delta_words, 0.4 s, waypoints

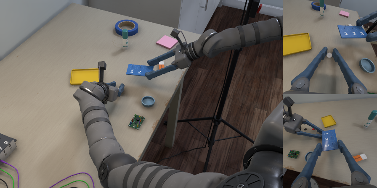R 52 782 935, -81 57 12, 13 -1 99, 58. L -79 845 899, 29 56 77, 94 0 -35, 19. Camera 865, 1 70 71, 100 -2 0

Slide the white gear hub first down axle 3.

R right 0 tipnear 1 close 8 L up 12 near 1 tipaway 0 close 1
